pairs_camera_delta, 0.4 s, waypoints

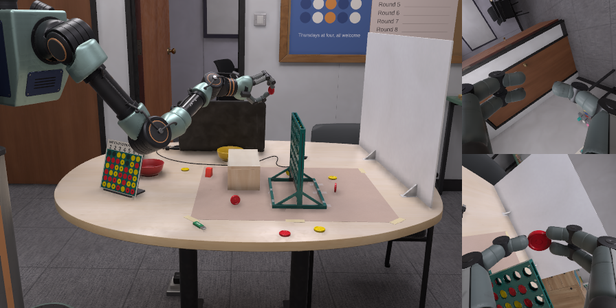R 141 -227 1654, 89 -1 45, 30 -73 -61, 23, tips 0 -22 130, 12 16 130, -12 20 131. L -723 -505 2024, -2 15 99, -47 87 -14, 32, tips 0 25 130, 12 -24 131, -12 -24 131. Base. Camera 570, 0 -96 -28

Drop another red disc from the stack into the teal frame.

R: position x=+32 y=+16 z=-26 rotation rx=+22.1 ry=+12.3 rz=+9.5 grip=-14 thumb thumb_x=+0 thumb_y=+3 thumb_z=-2 index index_x=+0 index_y=-2 index_z=-1 middle middle_x=+0 middle_y=-5 middle_z=-2 | L: position x=+0 y=+0 z=+0 grip=+1 thumb thumb_x=+0 thumb_y=+1 thumb_z=-1 index index_x=+0 index_y=+1 index_z=+0 middle middle_x=+0 middle_y=+0 middle_z=+0 | base forward=+0 left=+0 turn_left=+0.0
